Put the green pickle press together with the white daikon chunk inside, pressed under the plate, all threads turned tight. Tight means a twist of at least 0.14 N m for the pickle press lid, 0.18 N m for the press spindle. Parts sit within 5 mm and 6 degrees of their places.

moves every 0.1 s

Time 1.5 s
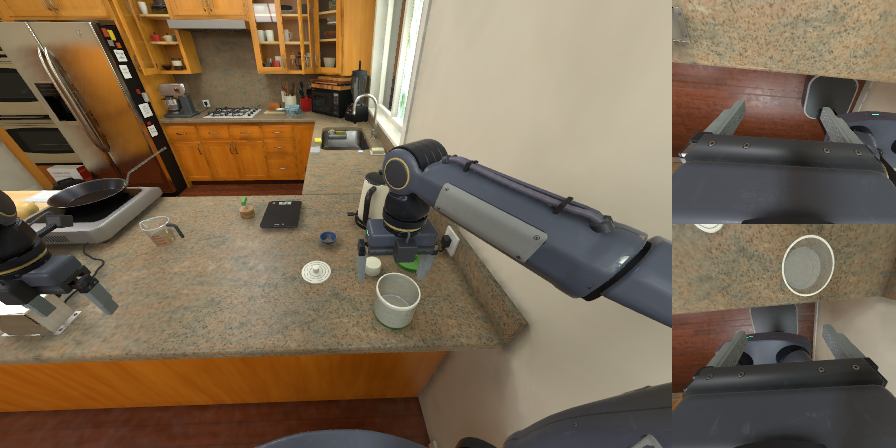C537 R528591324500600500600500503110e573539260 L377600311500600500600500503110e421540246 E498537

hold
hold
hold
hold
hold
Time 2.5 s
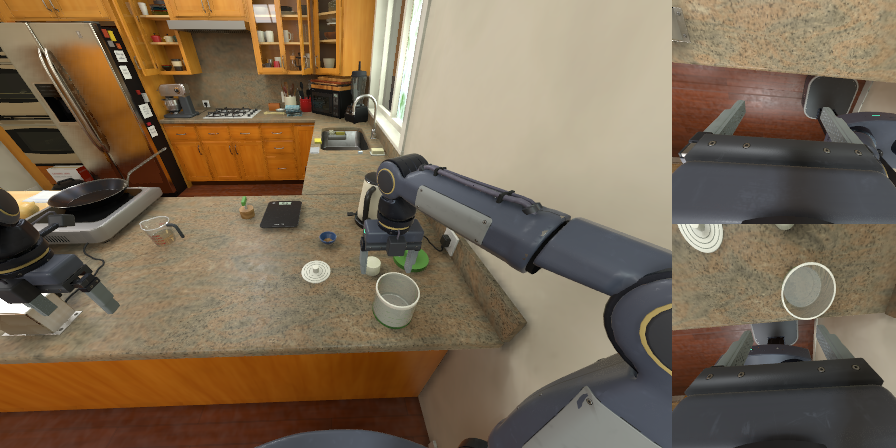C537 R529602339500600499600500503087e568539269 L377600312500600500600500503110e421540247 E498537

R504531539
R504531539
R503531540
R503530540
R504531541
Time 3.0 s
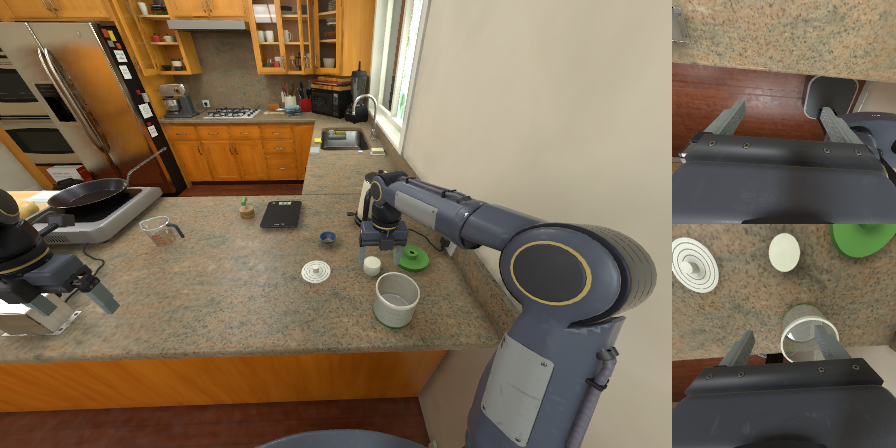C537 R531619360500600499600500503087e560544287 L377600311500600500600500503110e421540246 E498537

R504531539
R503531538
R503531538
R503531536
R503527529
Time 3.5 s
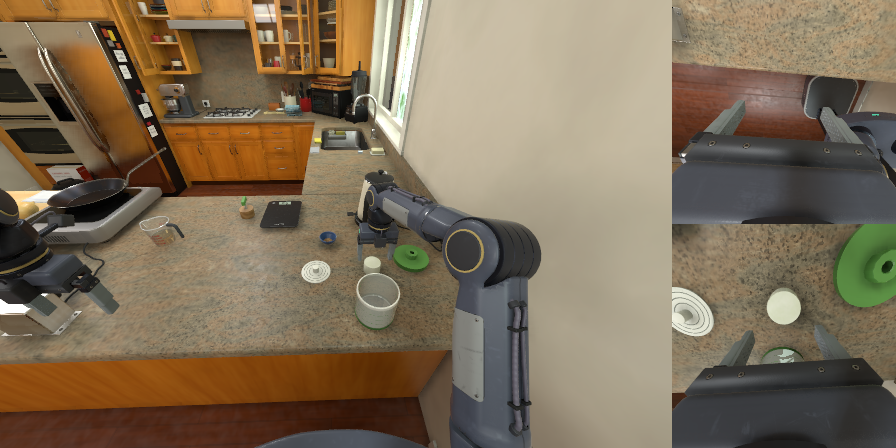C537 R532636380500600499600500503087e554556306 L377600311500600500600500503110e421540246 E498537

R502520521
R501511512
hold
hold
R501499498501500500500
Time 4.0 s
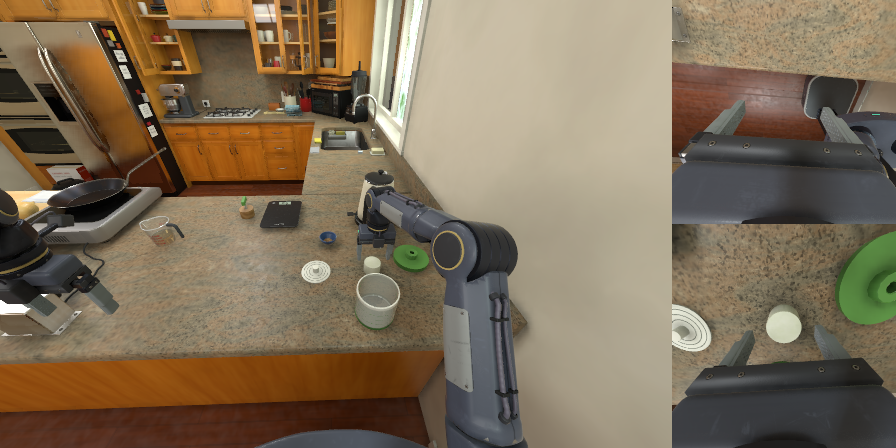C537 R532640385500600500600500503087e553562312 L377600311500600500600500503110e421540246 E498537

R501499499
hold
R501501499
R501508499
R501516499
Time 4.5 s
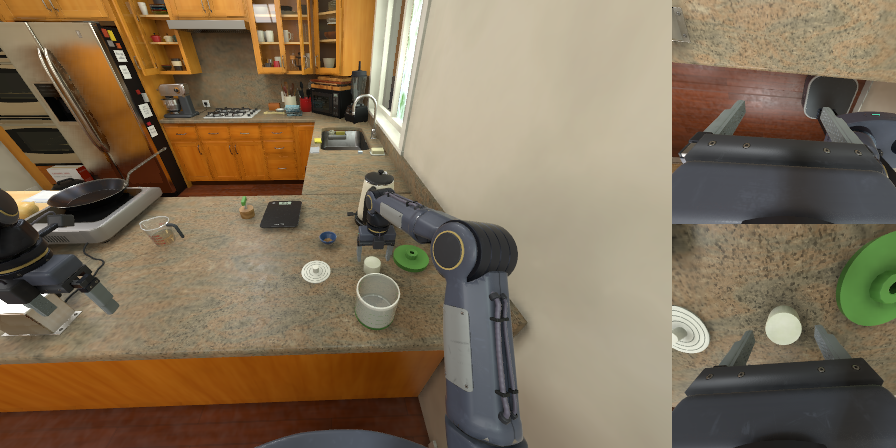C537 R532642385500600500600500503087e553562312 L377600311500600500600500503110e421540246 E498537

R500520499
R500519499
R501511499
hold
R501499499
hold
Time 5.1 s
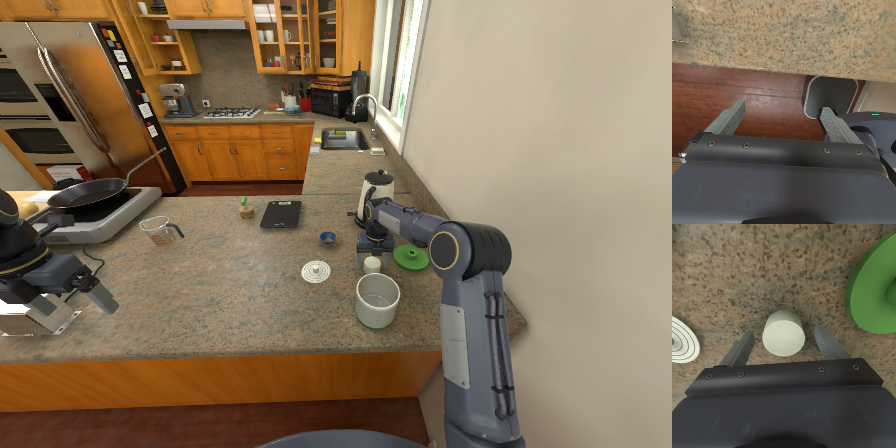C537 R532649385500600500600500503087e553564314 L377600311500600500600500503110e421540246 E498537

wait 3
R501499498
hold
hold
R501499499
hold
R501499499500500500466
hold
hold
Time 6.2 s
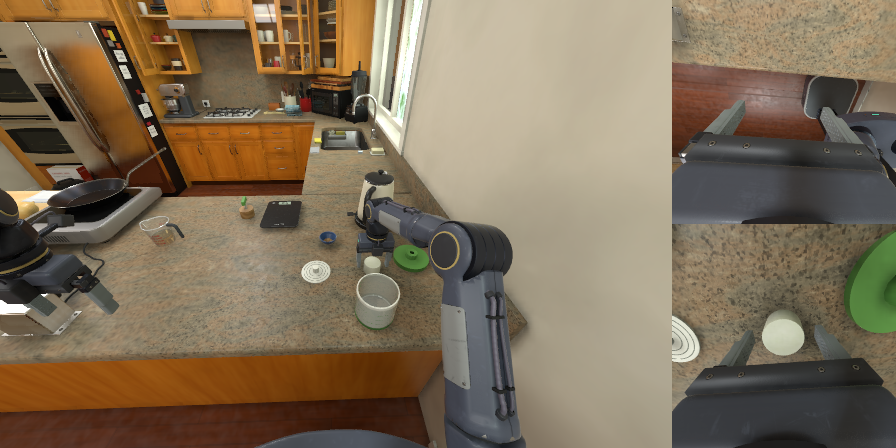C537 R533648385500600500600500503083e553563313 L377600311500600500600500503110e421540246 E498537

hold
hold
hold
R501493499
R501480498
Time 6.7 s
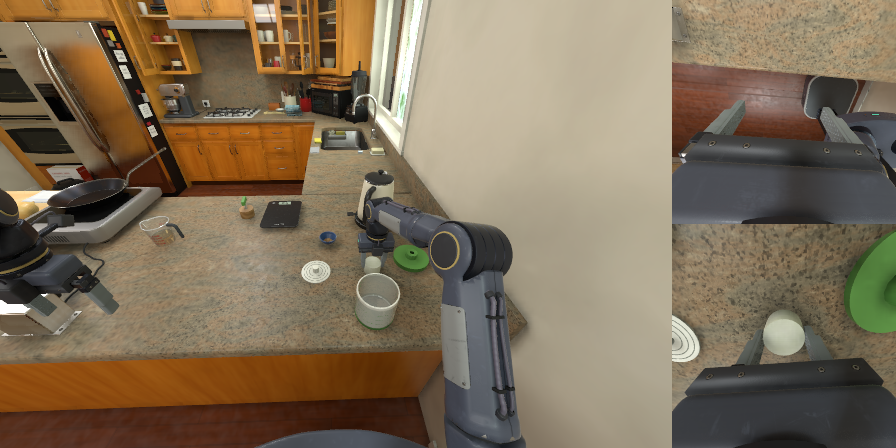C537 R533648384500600500600500503056e553563313 L377600311500600500600500503110e421540246 E498537

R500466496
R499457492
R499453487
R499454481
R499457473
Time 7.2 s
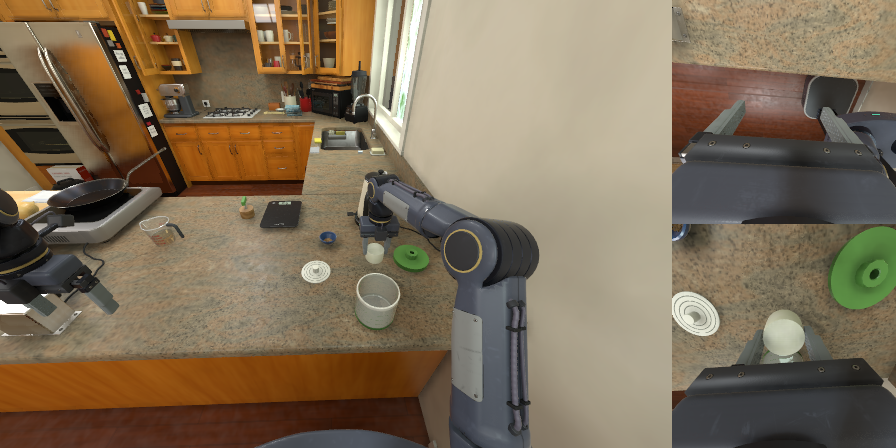C537 R532627380500600500600500503056e554555305 L377600311500600500600500503110e421540246 E498537

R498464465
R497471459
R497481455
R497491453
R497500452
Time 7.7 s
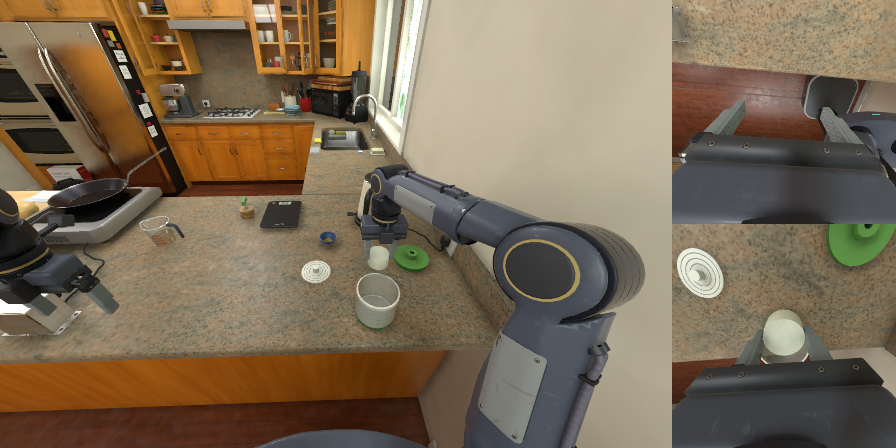C537 R530614359500600500600500503056e560544287 L377600311500600500600500503110e421540246 E498537

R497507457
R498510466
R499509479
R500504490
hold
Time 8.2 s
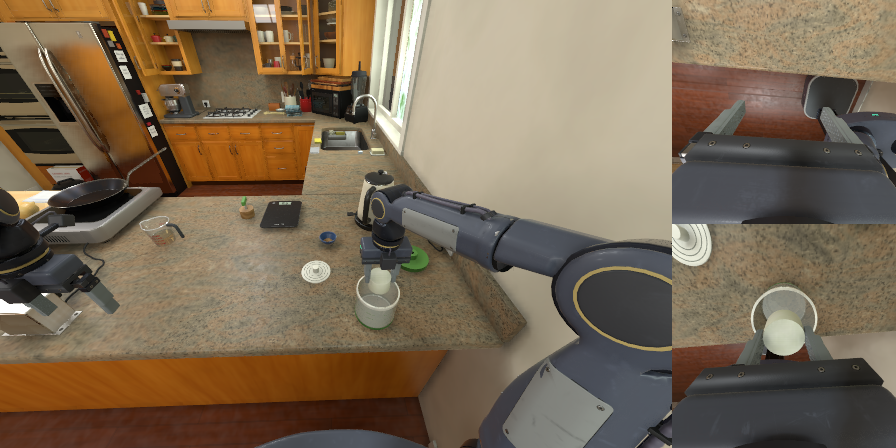C537 R529618344500600500600500503056e564541277 L377600312500600500600500503110e421540247 E498537

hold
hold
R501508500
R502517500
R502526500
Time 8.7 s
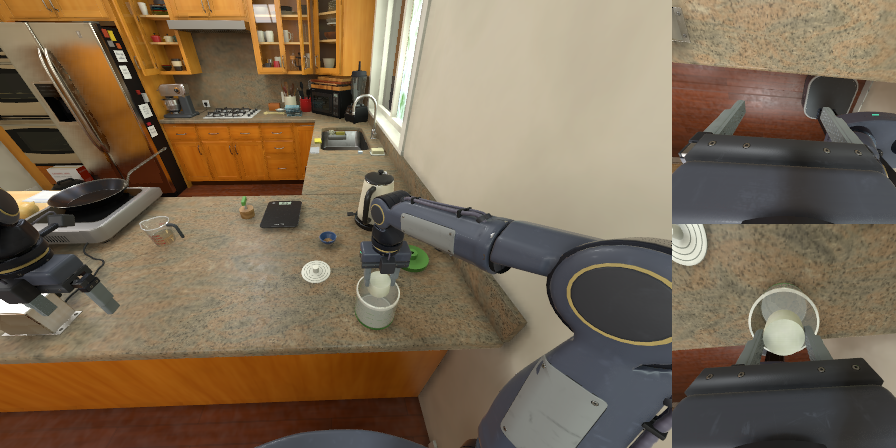C537 R529623344500600500600500503056e564541278 L377600311500600500600500503110e421540247 E498537

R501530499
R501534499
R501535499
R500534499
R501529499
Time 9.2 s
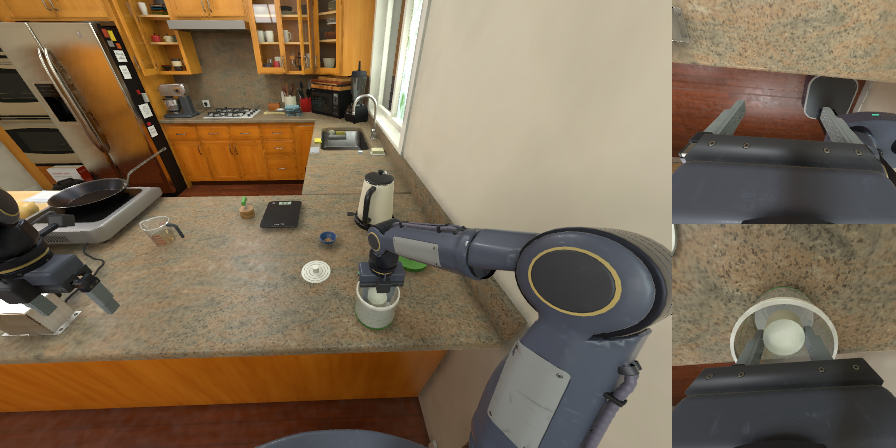C537 R529641344500600500600500503056e562543284 L377600311500600500600500503110e421540246 E498537

R501523499
R501517499500500500512
R501509499
hold
hold
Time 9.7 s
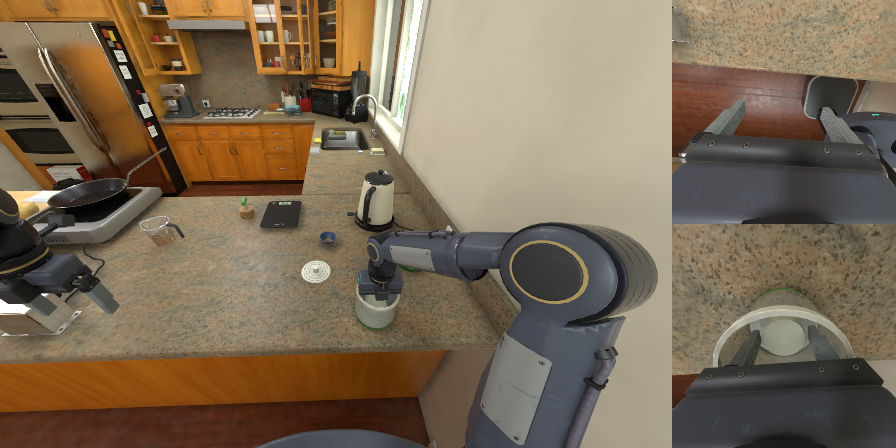C537 R529647344500600500600500503068e560544288 L377600311500600500600500503110e421540247 E498537

R500499499
hold
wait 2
R501486499
R501471499
R501461499501500501500
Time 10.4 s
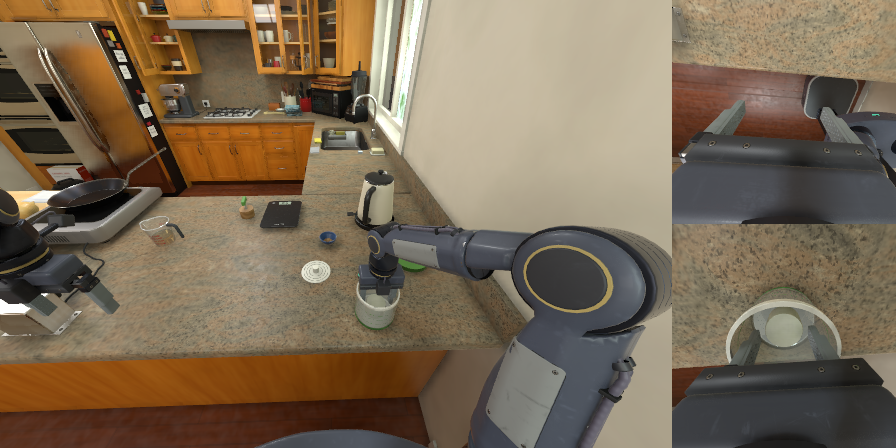C537 R529640344500600500600500503068e561543285 L377600311500600500600500503110e421540246 E498537

R501458499
R500458499500500500500
R499462500500500500484
R492472506
R484481513
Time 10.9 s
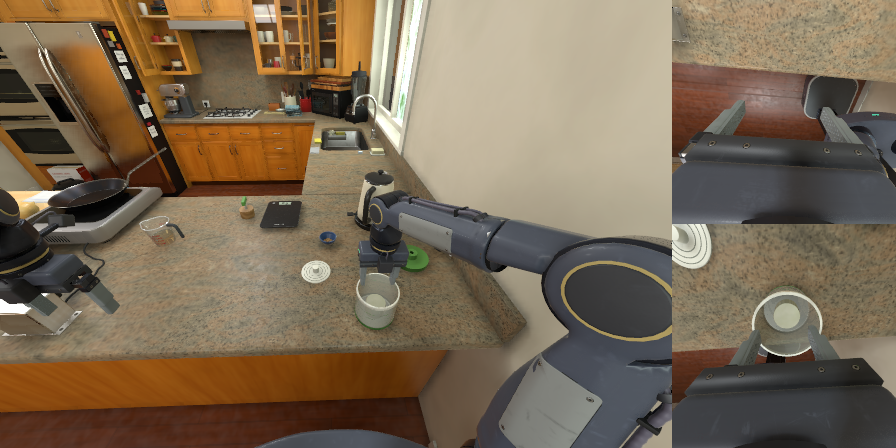C537 R527621346500600501600500503061e564541279 L377600312500600500600500503110e420540247 E498537

R473492522
R465499529
R461506531
R460510532500500500500
R461512531
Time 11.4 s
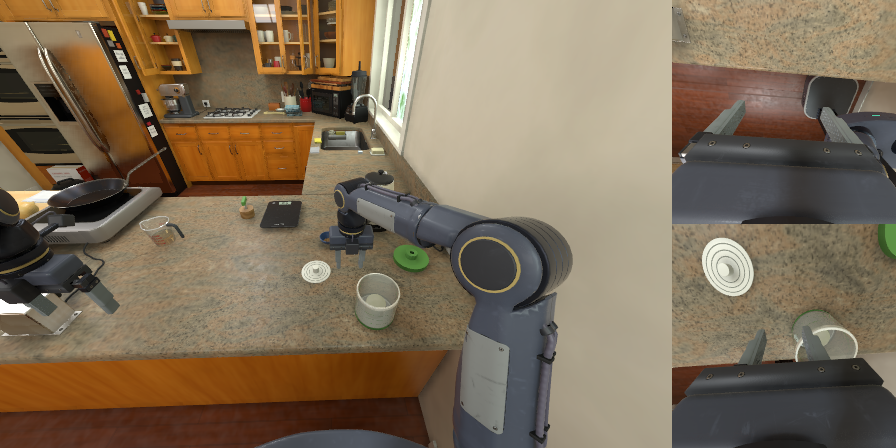C537 R508623362500600500600500503052e550547294 L377600311500600500600500503110e421540246 E498537

R462515531
R463519530
R465522529
R466526528
R469528526
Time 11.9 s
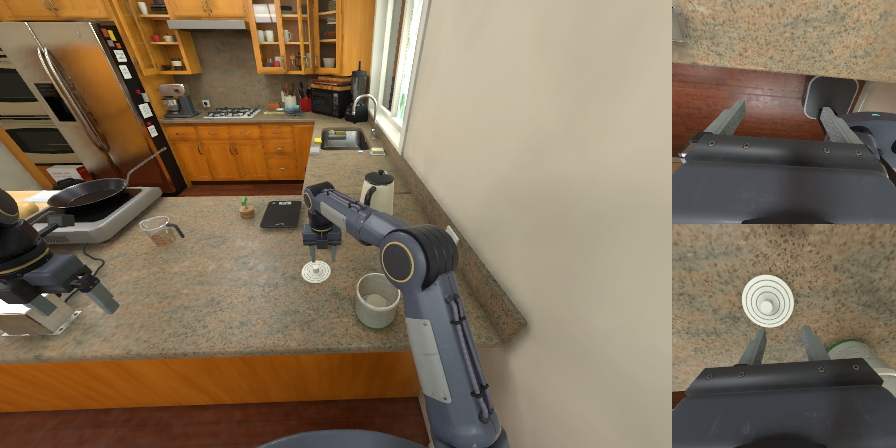C537 R489635378500600500600500503052e532563311 L377600311500600500600500503110e421540246 E498537

R477527520
R485522513
R493513506
hold
R501499499
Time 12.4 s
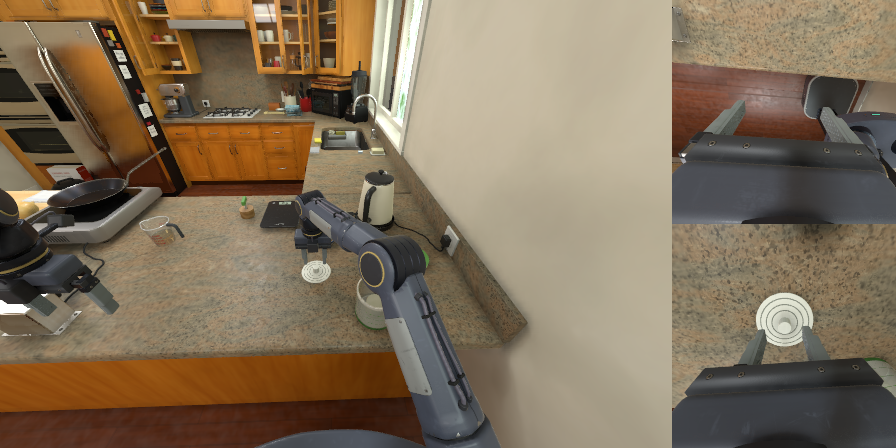C537 R483642383500600500600500503052e525574317 L377600311500600500600500503110e421540246 E498537

hold
R501501499
R502509499
R502518498
R502522499
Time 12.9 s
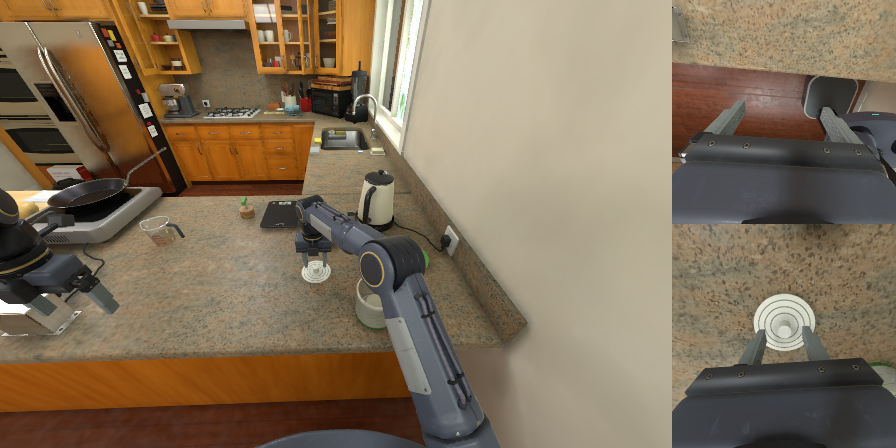C537 R483648382500600500600500503052e525574317 L377600311500600500600500503110e421540246 E498537

R502520499
R502511499
R501503498
hold
hold
R501499500500500500461
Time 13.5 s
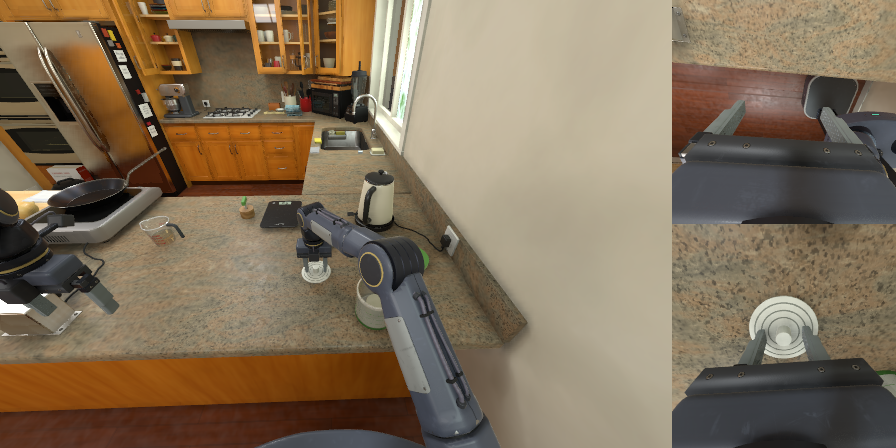C537 R483652382500600500600500503052e525575318 L377600311500600500600500503110e421540246 E498537

hold
R501499499
hold
hold
hold
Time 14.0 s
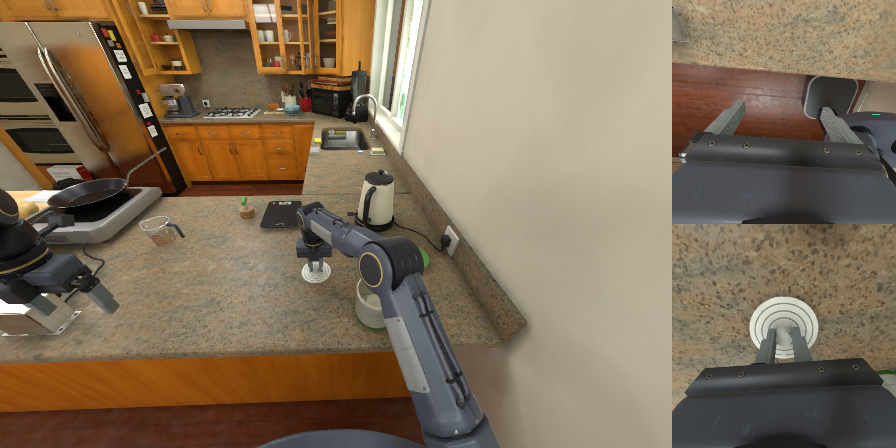C537 R483652382500600500600500503021e525576318 L377600311500600500600500503110e421540246 E498537

hold
hold
R501497499
R504487497
R507474494
R514463488
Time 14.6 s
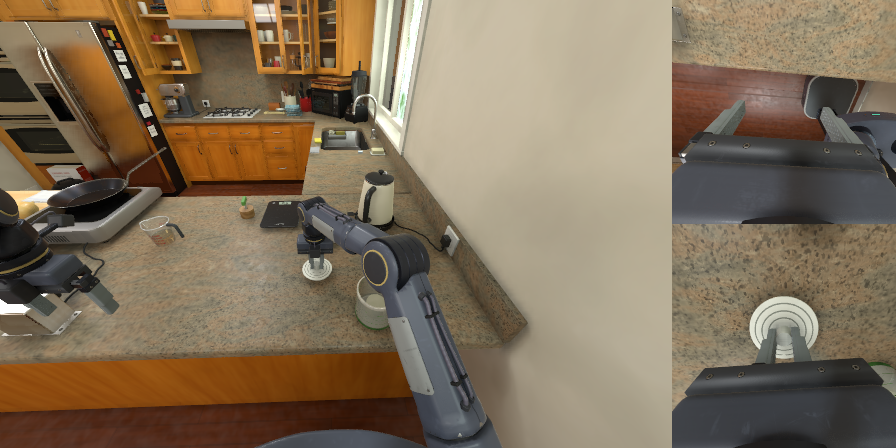C537 R485645381500600500600500503020e526573316 L377600311500600500600500503110e421540246 E498537

R520459483
R526460479
R529463476
R532466474
R533469472
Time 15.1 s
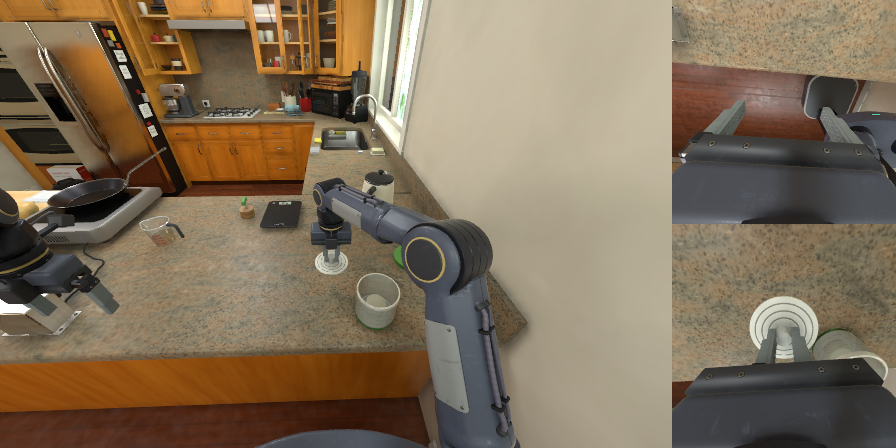C537 R497627371500600501600500503020e538556305 L377600311500600500600500503110e421540246 E498537

R534473471
R536477470
R539482469
R539489468
R538497468
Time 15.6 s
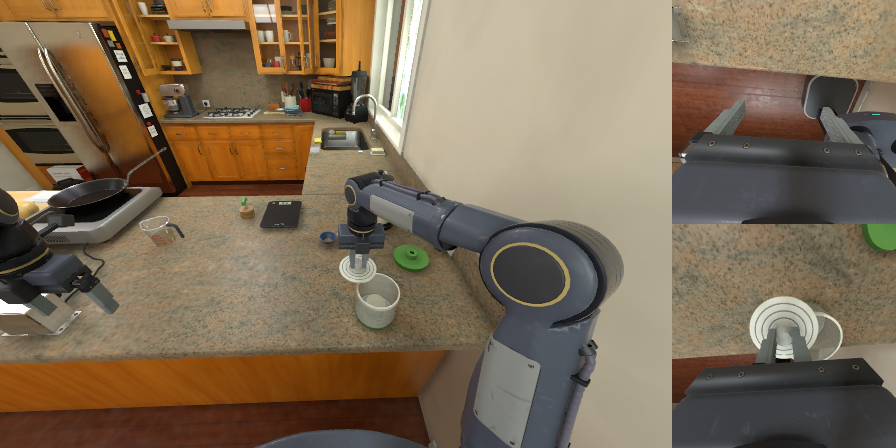C537 R518617354500600501600500503020e555544288 L377600311500600500600500503110e421540246 E498537

R537504469
R530510475
R522512482
R512508490
hold
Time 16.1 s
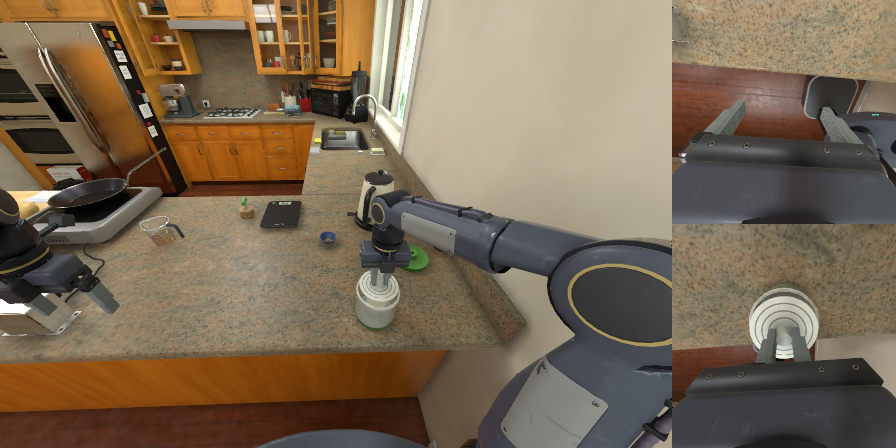C537 R529621344500600500600500503020e564541277 L377600312500600500600500503110e420540247 E498537

hold
hold
R501508499
R501516499
R501521499
R500523499
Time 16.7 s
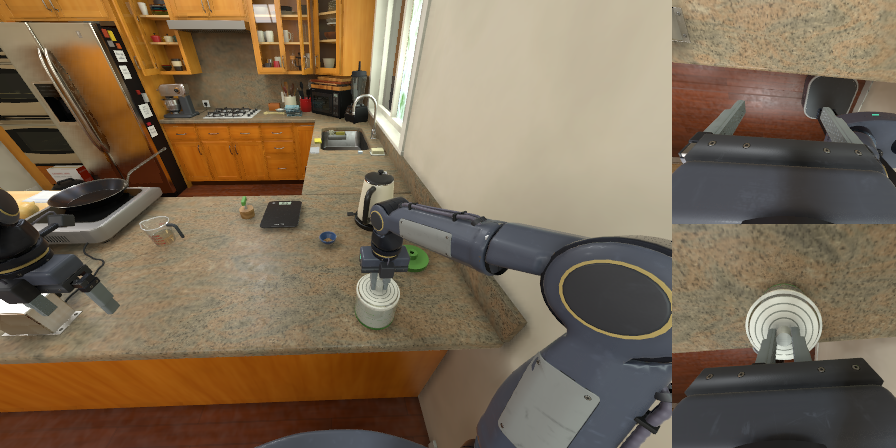C537 R529626344500600500600500503020e564541279 L377600312500600500600500503110e421540247 E498537

R500526499
R501528499
R501525499
R501518499500500500517
R501510499
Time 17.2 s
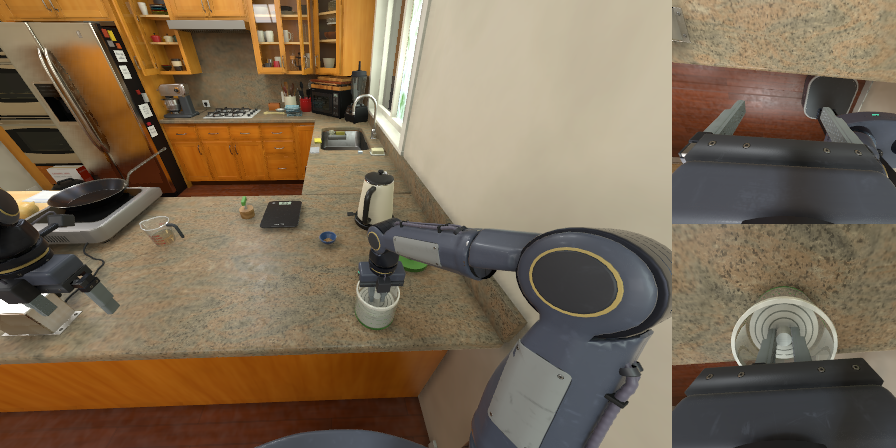C537 R529640344500600500600500503020e562543284 L377600311500600500600500503110e421540246 E498537

hold
hold
hold
hold
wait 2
R500485499
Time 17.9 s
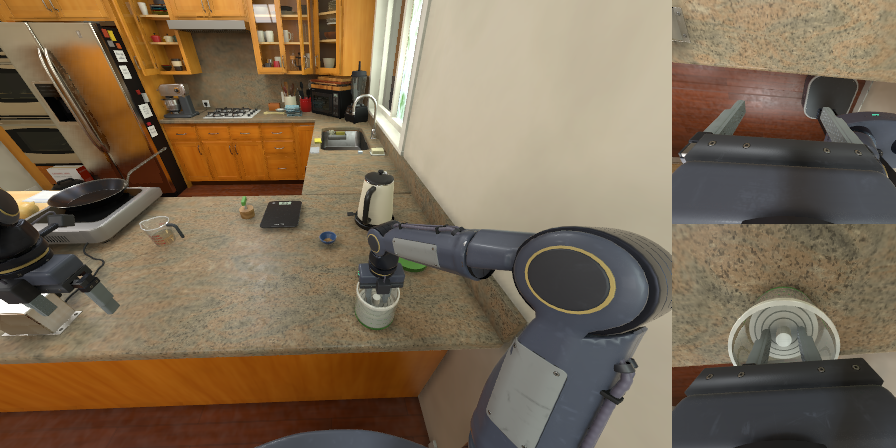C537 R529641344500600500600500503037e561543284 L377600311500600500600500503110e421540247 E498537

R501470499
R501460499501496500500
R503458502500491500535
R511464512500482500500
R519474524500475500500
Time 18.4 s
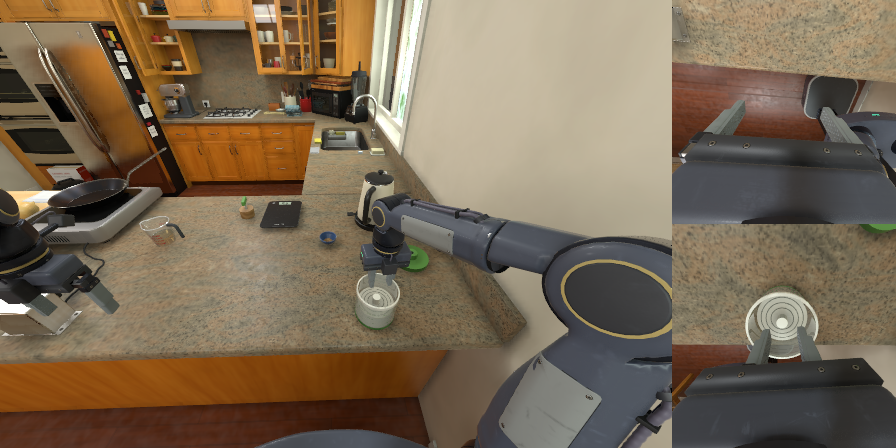C537 R531622347500600501599500517039e565542279 L377600312500600500600500503110e421540247 E498537

R527489533500470500500
R532498539500467500500
R534506541500466500500
R534511542500464500500
R533515541500464500500
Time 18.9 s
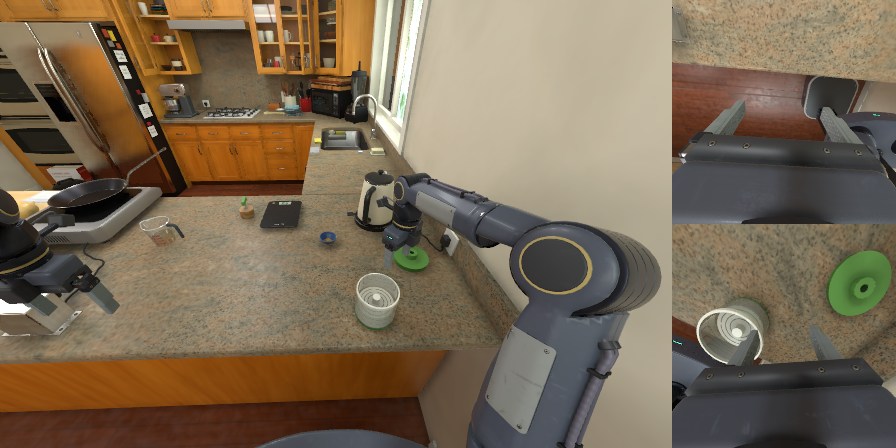C537 R546622367500600500573501569072e567548292 L377600311500600500600500503110e421540246 E498537

R533517541501464500500
R531519539501465500500
R532520539501465500500
R531522538501465500500
R528523535501467500500
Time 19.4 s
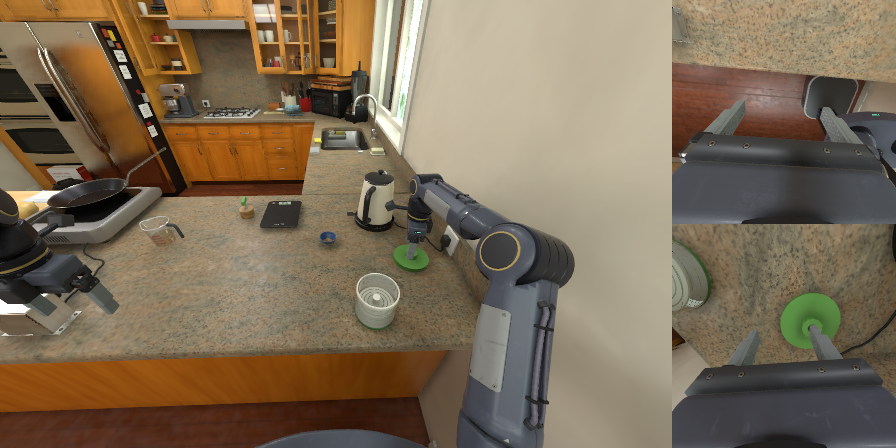C537 R563632388499600499517501598072e571564310 L377600311500600500600500503110e421540246 E498537

R523523529501471499500
R516519520501478499500
R509510510501488500500
R503503503500496500500
hold
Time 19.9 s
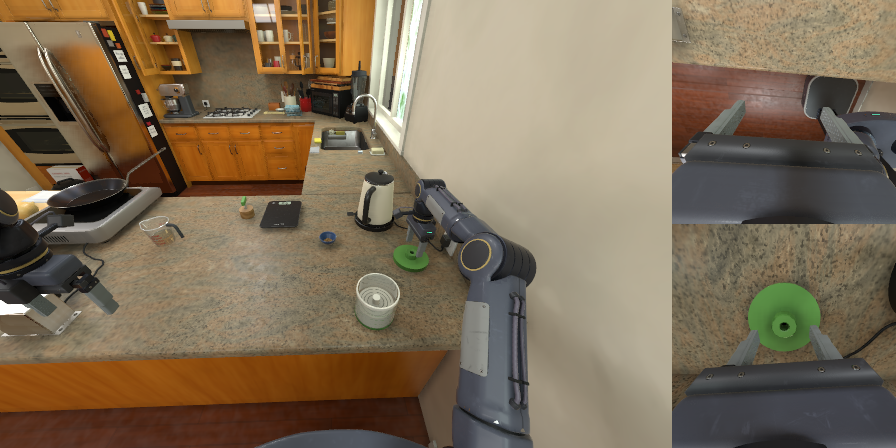C537 R570640397500600500485500599072e572576319 L377600311500600500600500503110e421540246 E498537

hold
hold
hold
R500508499
R500516499
R500520499
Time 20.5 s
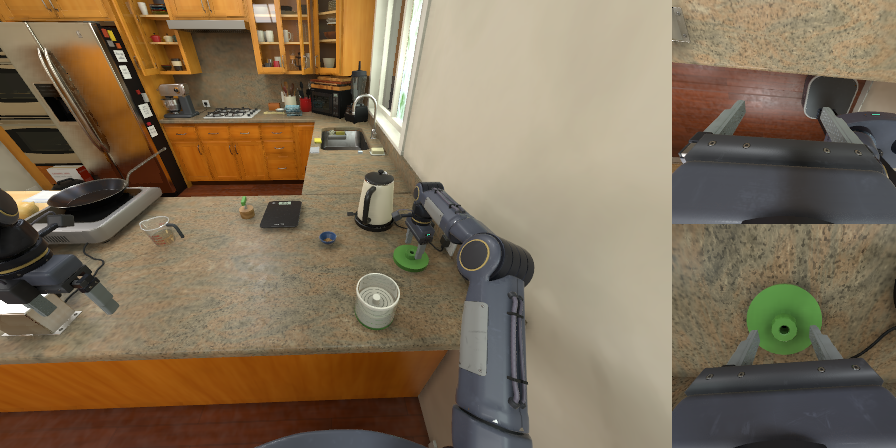C537 R570642397500600499485501599072e572577320 L377600311500600500600500503110e421540246 E498537

R500518499
R500512499
hold
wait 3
R500499499500500500460
R500499499500500500460
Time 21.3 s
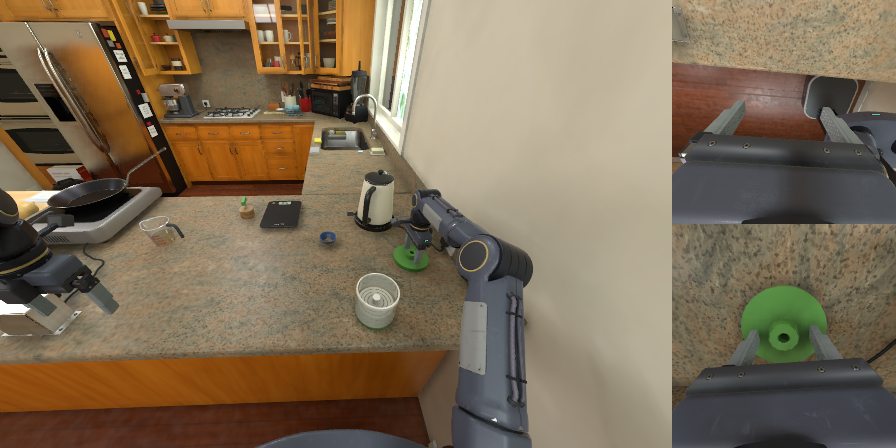C537 R570649397500600499485501599072e573578320 L377600311500600500600500503110e421540246 E498537

R500499499501500500460
hold
R501499499500500500471
hold
R500497498500498500500
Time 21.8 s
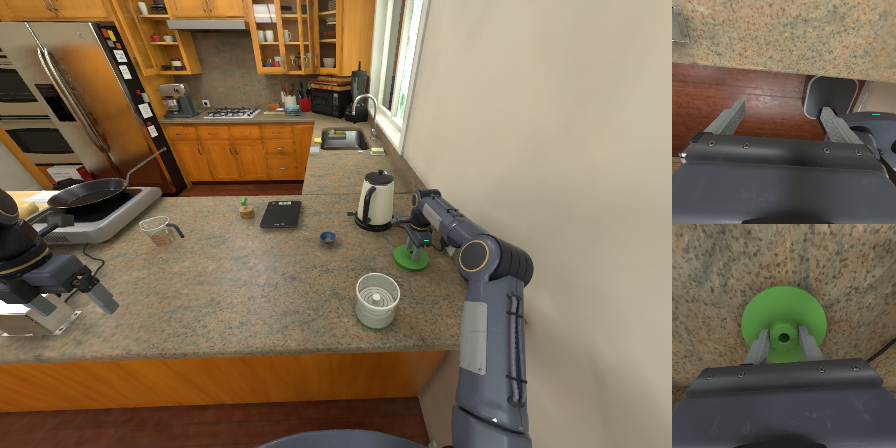C537 R570649398500600500485500599041e573578320 L377600311500600500600500503110e421540246 E498537

R499485497500493500500
R497470495500485500500
R492459488500476500500
R486455479500469500500
R479458470500465500500
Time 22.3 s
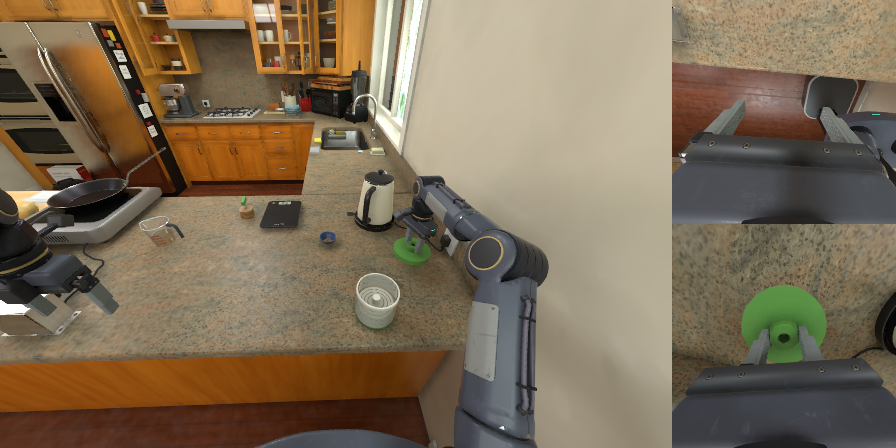C537 R567634393500600500454500589041e573570315 L377600311500600500600500503110e421540246 E498537

R475463465500464500500
R473470463500465500500
R470475460499465501500
R468479458499465501500
R469483457499465500500
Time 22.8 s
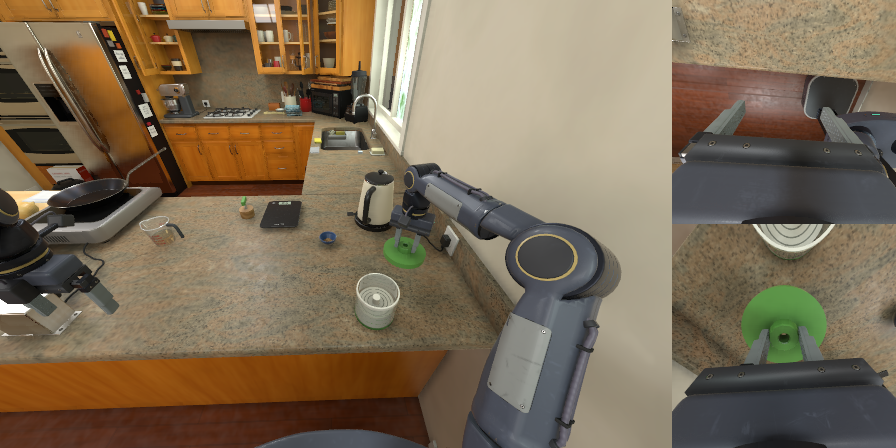C537 R552619373500600500409500542041e575555298 L377600311500600500600500503110e421540246 E498537

R468488456500465500500
R467493455500464500500
R468498456500465500500
R469502457499466500500
R474505464499472501500
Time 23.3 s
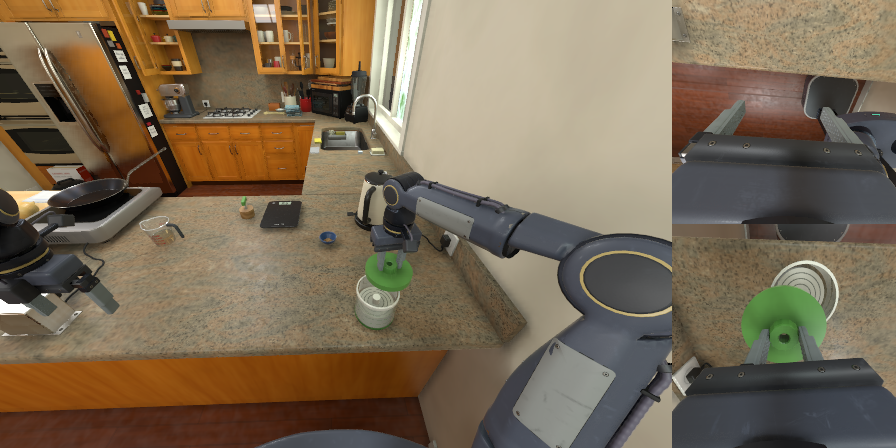C537 R537616353501600500401501485041e576547285 L377600311500600500600500503110e421540247 E498537

R480507472499478501500
R489505485500488501500
R497502495500496500500
hold
R501499499
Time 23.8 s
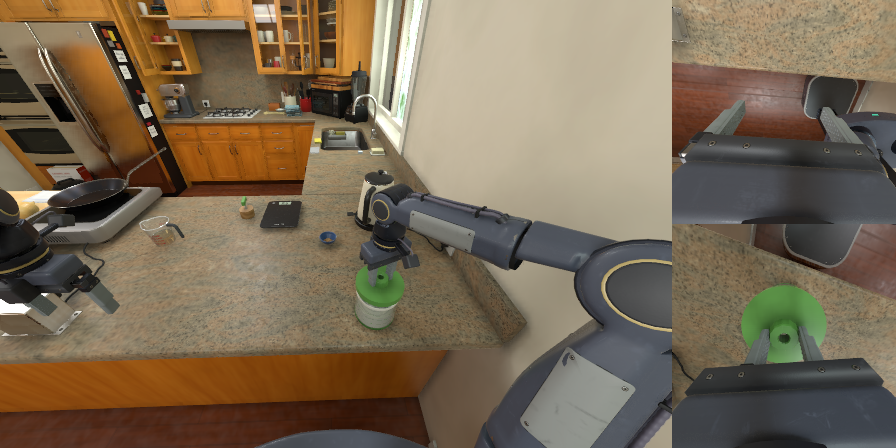C537 R529618344500600500409500459041e576546283 L377600312500600500600500503110e421540247 E498537

R501500499
R501505499
R501510499
R501510499
R501508499
